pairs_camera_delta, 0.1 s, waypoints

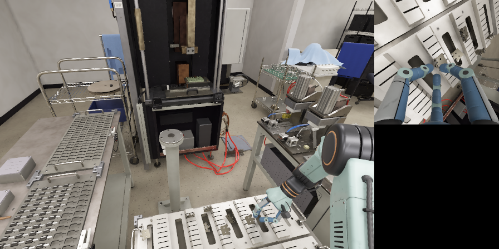R 292 368 730, -54 76 36, -57 -65 50, 16, tips 0 -16 146, 14 8 147, -13 8 147. Base. Camera 1550, 0 -84 -54

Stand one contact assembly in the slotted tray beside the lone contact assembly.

position x=-9 y=+12 z=+6 rotation rx=-0.1 ry=+0.0 rz=-0.2 grip=+1 thumb thumb_x=+0 thumb_y=+0 thumb_z=+0 index index_x=+0 index_y=+0 index_z=+0 middle middle_x=+0 middle_y=+0 middle_z=+0 | base forward=+1 left=+0 turn_left=+0.0
